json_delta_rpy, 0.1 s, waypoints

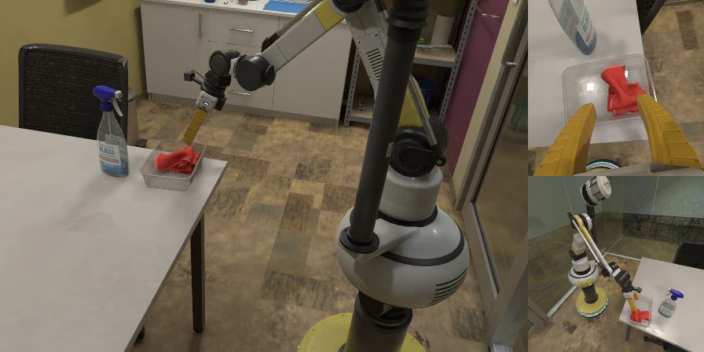R 603 309 879, 27 31 -91, 77 -64 0, 69. Camera -579 862 1570, 69 -49 -54, -55 -84 6

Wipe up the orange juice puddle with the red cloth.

{"arm": {"position": {"x": -8.3, "y": -9.4, "z": 27.6}, "rotation": {"roll": 0.3, "pitch": -0.1, "yaw": -0.7}, "grip": 0.86}}
